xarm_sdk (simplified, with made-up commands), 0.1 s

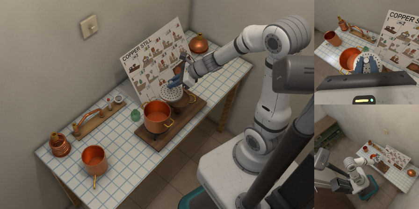R 474 128 278, 45 54 -71, 76 -65 -1, 17. Base. Camera -214 616 1258, 51 -31 -80, -52 -85 0
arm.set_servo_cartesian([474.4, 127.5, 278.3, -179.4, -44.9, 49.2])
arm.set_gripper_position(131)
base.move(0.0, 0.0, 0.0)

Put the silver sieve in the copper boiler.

arm.set_servo_cartesian([457.5, 175.3, 286.2, -179.4, -44.9, 53.7])
arm.set_gripper_position(84)
